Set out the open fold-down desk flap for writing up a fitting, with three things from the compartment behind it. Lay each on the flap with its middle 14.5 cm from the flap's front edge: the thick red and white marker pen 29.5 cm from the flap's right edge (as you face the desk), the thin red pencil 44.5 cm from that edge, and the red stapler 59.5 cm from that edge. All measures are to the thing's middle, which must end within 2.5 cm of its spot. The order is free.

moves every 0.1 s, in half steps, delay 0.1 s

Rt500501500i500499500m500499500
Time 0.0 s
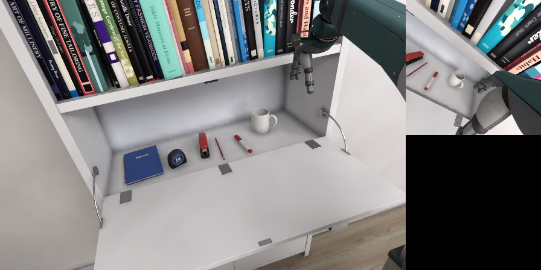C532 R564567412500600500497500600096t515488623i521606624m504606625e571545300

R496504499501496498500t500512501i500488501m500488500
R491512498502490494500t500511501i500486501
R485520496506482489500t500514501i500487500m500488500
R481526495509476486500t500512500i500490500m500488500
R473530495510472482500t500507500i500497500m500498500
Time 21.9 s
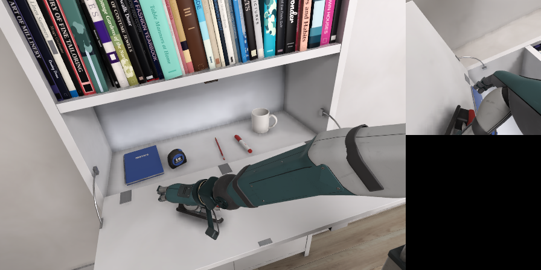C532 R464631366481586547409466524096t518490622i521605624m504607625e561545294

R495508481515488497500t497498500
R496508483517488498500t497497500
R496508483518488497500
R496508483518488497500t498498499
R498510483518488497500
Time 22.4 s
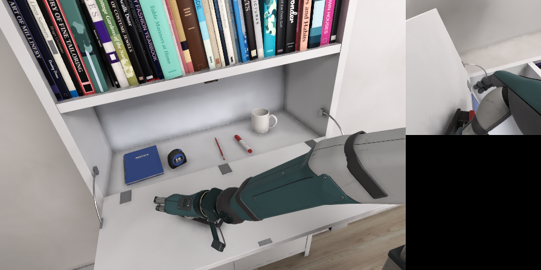C532 R463633362477579557406467508096t516488623i521605624m504607625e561545294

R499510486514490499500
R497508485511492499500t498499499
R494502482506494499500
R492498478503494500500t498500500
R491498477500494500500t498501500
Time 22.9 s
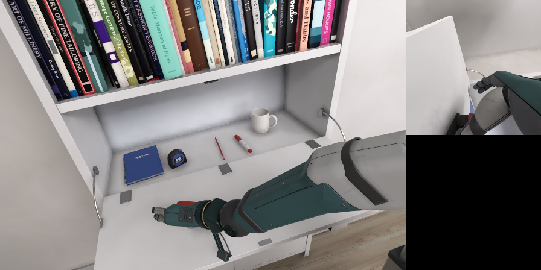C532 R462634358473572564405468497096t515487622i521605624m504607625e560545293

R491498477t501501501
R489494478498494499500t502500501
R489488478
R493470484500496500500
R496454486
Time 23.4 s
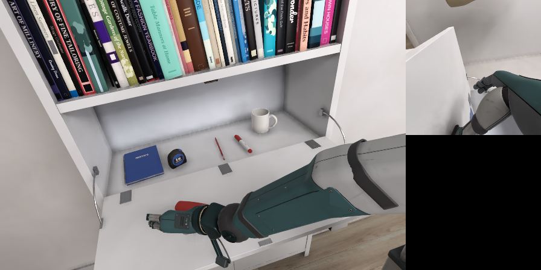C532 R460633352471572563406468492096t515487623i521605624m504607625e561544292

R496438489499498502500
R493432489500498500500
R495442491500498500500
R498458493
R500478497
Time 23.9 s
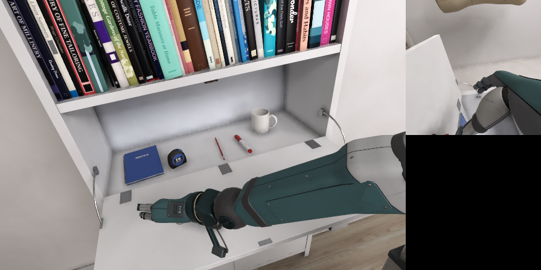C532 R459618349469572562406468490096t515488623i521605624m504607625e570544287

hold
hold
hold
R500496500
R500486500e500484500
R500474500e499470502
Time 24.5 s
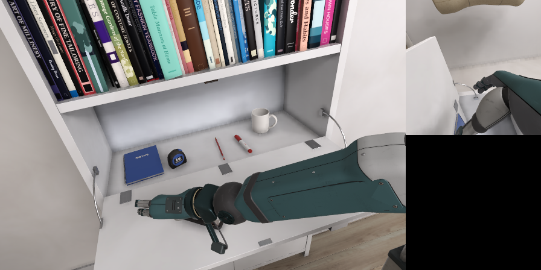C532 R459615349469572562406468490096t515488623i521605624m504607625e572544286

R500472500e497468500
R500484500e499482502
hold
hold
hold
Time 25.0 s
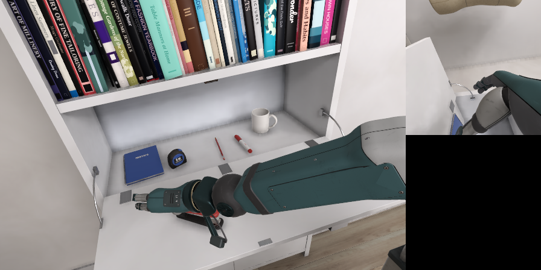C532 R459611349469572562406468490096t515488623i521605624m504607625e572538286

Rm500497500
Ri498500500m500480498
Ri496500500m501452483
Ri495500500m502444459
Rm502461454
Rm502485468
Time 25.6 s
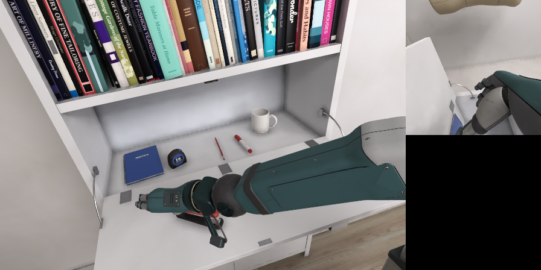C532 R459610349469572562406468490075t515488623i516606624m505550597e572538286

Rm501497487
Rm500500496
Rt500502501i500498501
R507504514501502498500t500512502i500489502
R519508531501506498500t500512501i500489501
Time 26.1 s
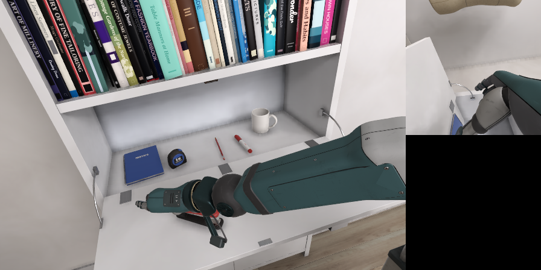C532 R459610349469572562406468490070t515489623i515604624m506544575e572538286

R531512554501512496500t500513501i500487498
R541516570499516494500t500508500i500489491
R548520584501520493500i500486483
R553522590501520493500t500500497i500494491
R554522594499522492500t500504493i500497492
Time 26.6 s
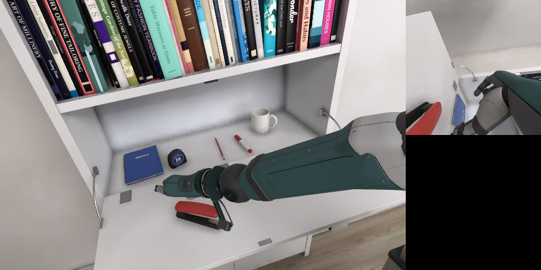C532 R468615366480573566404472502043t515504625i516580613m506544575e569538288

R557522597499522492500t500510486
R557520597499520492500t501511490i500499499
R556520596501520493500t500499500i500500499
R557522597501520493500t500500498
R557522597499518492500t499501498i500498500
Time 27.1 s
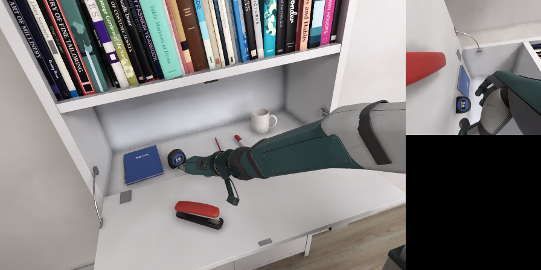C532 R483620390498574567404479520034t516512616i516579609m506544575e564539295

R557522597499518492500t500507497i501494500m500500497
R557522597499518492500t500502494i500500499m500499500
R557522597498518493500t500501500i500498499m500499500
R556520596498516493500t500498497i500503500m500500501
R556520596498514493500t500499498i500502500
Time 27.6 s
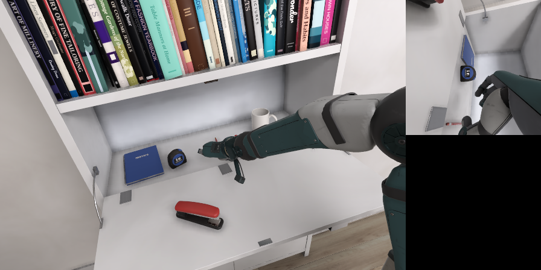C532 R497626414514575564408486536029t516516611i516576608m506543574e558542307

R557522594498514493500
R559522595498514493500
R559522595498514493500
R556522596498512493500
R556522593498512493500
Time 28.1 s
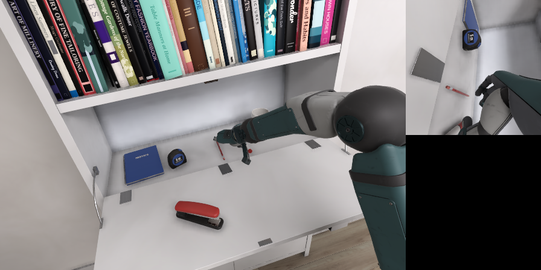C532 R512632439526576560412493547031t516515608i516579608m506544574e555548323

R552522587497510495500
R547524575497508495500
R534526556498506496500
R522526536
R512518517
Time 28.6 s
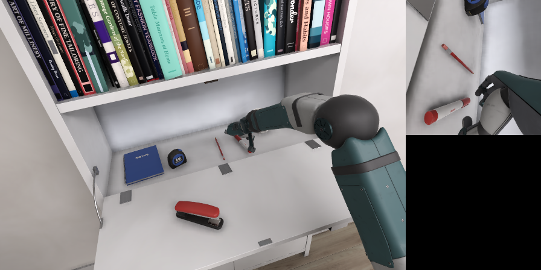C532 R524639458534576555416498554031t516515608i516579608m506544574e555558339

hold
R503502500500500500500
hold
hold
R501512498
R504528495
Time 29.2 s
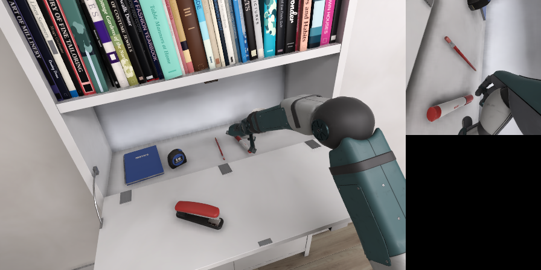C532 R525641459535576555416499554031t516515608i516579608m506544574e555560341

R504540495
R501538498
R500526500
R500512500
hold
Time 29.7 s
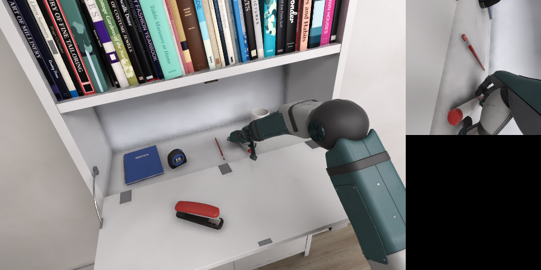C532 R525649459535576555416499555031t516515608i516579608m506544574e555562343

hold
Rt501501499i500498500
Rt501504498i500495499
Rt501504499
Rt501505500i501495500
Rt501504500i501495500
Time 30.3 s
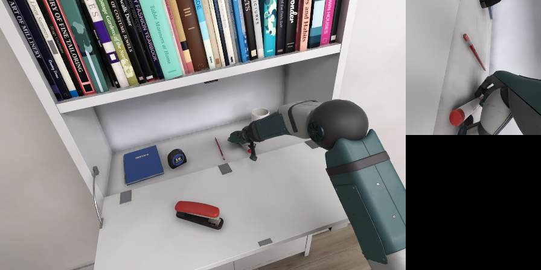C532 R525649459535576555416499555025t516519606i516574607m506544574e555562343

Rt500503500i500495500
Rt500502500i500495500
Rt500502500i500495500
Rt501503500i501495500
Rt501504500i501495500
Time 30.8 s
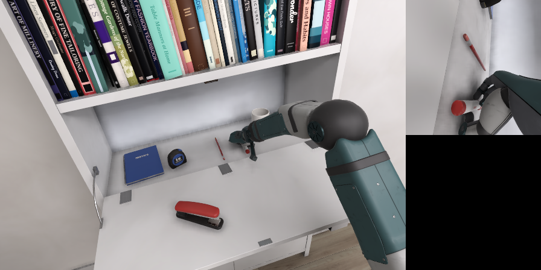C532 R525649459535576555416499555017t517523607i517567608m506544574e555562343

Ri501495500
Rt500504500i500495500
Rt500504500i500495500
Rt500504500i500495500
Rt501504500i501495500
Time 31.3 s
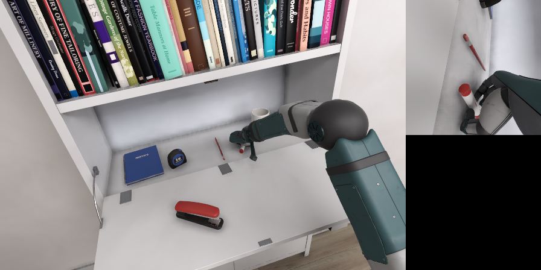C532 R525649459535576555416499555008t517529607i518560608m506544574e555562343

Rt500501498i500498498
Rt500504497i501495496m500500497
Rt500506497i501493495
Rt500503499i501495497m500500497
Rt500499500i501497498m500500497
